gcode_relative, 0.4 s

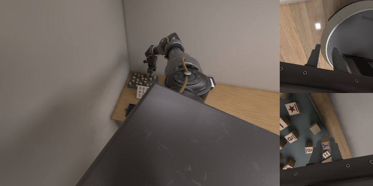R 391 -775 906, 3 -21 -98, 10 -97 21, 19. L 73 254 480, 0 0 -100, 0 -100 0, 30. Base. Head -58 53. Camera 90 -64 1572, 32 -51 -80, -85 -53 0

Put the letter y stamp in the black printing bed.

T1 G91 G1 X-6.7 Y26.2 Z77.6 A0.1 B0.0 C-0.2 S8.8
